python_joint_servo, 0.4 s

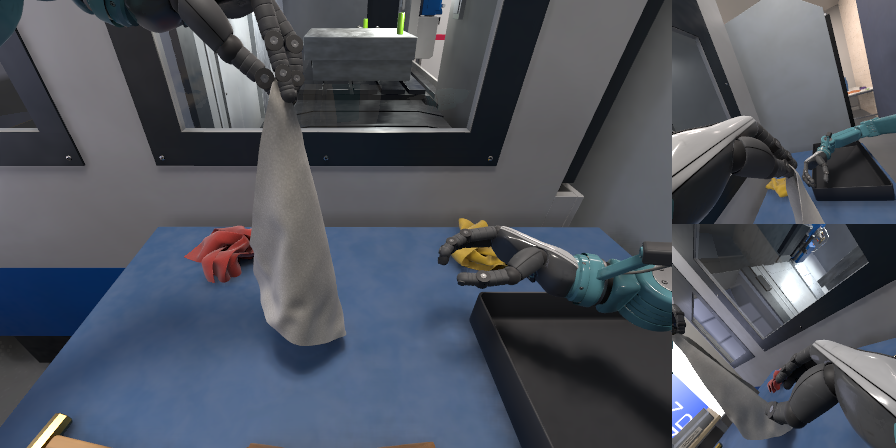R joints 45 63 -38 108 142 -35 10, 507 -160 185, -23 97 -13, 97 23 3, 30, tips 15 24 124, 21 69 125, 4 70 125. L joints 111 36 -59 84 128 -68 -1, 503 49 401, -25 -54 -81, -44 80 -40, 0, tips 12 -46 124, 21 -50 126, 4 -53 126. Torso joints 199. Base. Head 0 36. Camera 203 0 468, 81 0 -58, 0 -100 0
right.servo_j([0.794, 1.102, -0.658, 1.883, 2.487, -0.609, 0.169])
right.gripper.move(0.030)
right.move_thumb(0.015, 0.024, 0.124)
right.move_index(0.021, 0.069, 0.125)
right.move_middle(0.004, 0.070, 0.125)
left.servo_j([1.934, 0.629, -1.028, 1.470, 2.230, -1.191, -0.022])
left.gripper.move(0.000)
left.move_thumb(0.012, -0.046, 0.124)
left.move_index(0.021, -0.050, 0.126)
left.move_middle(0.004, -0.053, 0.126)
torso.move(0.199)
base.move(0.000, 0.000, 0.000)
head.move(-0.001, 0.621)

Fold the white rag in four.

right.servo_j([0.754, 1.112, -0.638, 1.903, 2.509, -0.609, 0.149])
right.move_middle(0.004, 0.071, 0.125)
left.servo_j([1.905, 0.509, -0.963, 1.294, 2.342, -1.408, -0.257])
left.move_thumb(0.019, -0.078, 0.109)
left.move_index(0.018, -0.029, 0.115)
left.move_middle(0.005, -0.041, 0.120)
